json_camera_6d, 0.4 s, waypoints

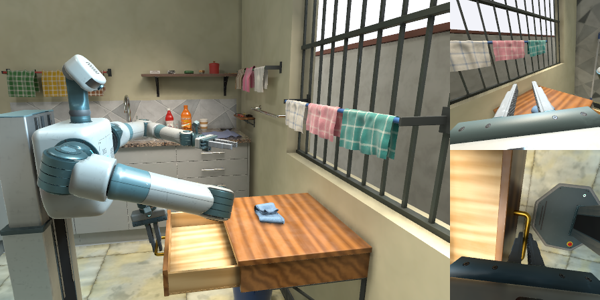R -267 386 1138, 15 96 25, -97 19 -12, 12. L 32 -20 1324, 86 15 -48, -50 20 -84, 39. Base. Camera 1372, -1 -97 -23
{"right": {"position": [-0.267, 0.386, 1.138], "rotation": [0.162, 0.221, -0.962, -0.975, 0.187, -0.122], "gripper": 0.012}, "left": {"position": [0.032, -0.020, 1.324], "rotation": [0.027, -0.968, -0.248, -0.504, 0.201, -0.840], "gripper": 0.039}, "base": [0.000, 0.000, 0.000]}

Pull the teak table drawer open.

{"right": {"position": [-0.284, 0.386, 1.136], "rotation": [0.159, 0.224, -0.961, -0.977, 0.174, -0.121], "gripper": 0.006}, "left": {"position": [0.032, -0.020, 1.324], "rotation": [0.030, -0.968, -0.247, -0.505, 0.199, -0.840], "gripper": 0.039}, "base": [0.001, 0.000, 0.000]}
